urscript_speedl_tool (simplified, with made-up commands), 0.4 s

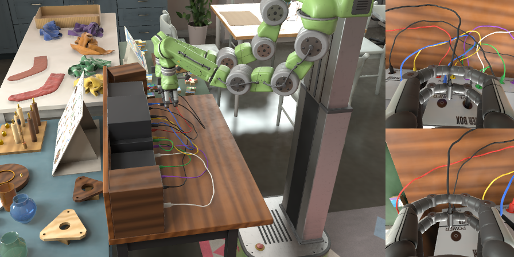R -133 901 1788, 0 100 0, 12 0 -99, 0, tips 19 -6 130, 18 4 129, -18 11 129, -18 -11 129. L -88 840 1540, 1 100 0, 25 -1 -97, 0, tips 18 8 130, 18 -6 130, -18 -11 129, -18 11 129. Base. Camera 1022, 1 53 85, 100 -1 0

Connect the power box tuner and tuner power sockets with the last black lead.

right: speedl(in_tool([-0.055, 0.017, 0.029, -0.01, 0.01, -0.12]), a=5)
right: rq_move(255)
right: set_thumb([0.000, 0.000, 0.000])
right: set_index([0.000, 0.000, 0.000])
right: set_middle([0.000, 0.000, 0.000])
right: set_ring([0.000, 0.000, 0.000])
left: speedl(in_tool([-0.044, -0.030, 0.050, -0.01, 0.01, 0.11]), a=5)
left: rq_move(255)
left: set_thumb([0.000, 0.000, 0.000])
left: set_index([0.000, 0.000, 0.000])
left: set_middle([0.000, 0.000, 0.000])
left: set_ring([0.000, 0.000, 0.000])
set_base([0.000, 0.000, 0.000])
